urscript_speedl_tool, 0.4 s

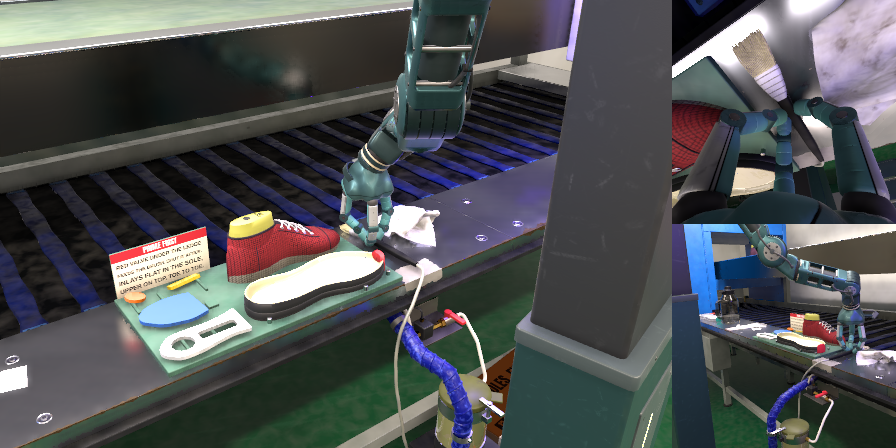R 62 584 1093, 4 100 -4, 94 -5 -34, 6, tips 0 -5 145, 19 11 152, -6 3 151. Base. Camera 1400, 0 45 89, 100 0 0

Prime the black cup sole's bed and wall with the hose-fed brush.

speedl(in_tool([0.000, 0.000, -0.001, 0.00, 0.00, 0.00]), a=5)
rq_move(255)
set_thumb([0.000, -0.018, 0.012])
set_index([0.050, 0.030, 0.041])
set_middle([-0.045, 0.026, 0.046])
set_base([0.000, 0.000, 0.000])
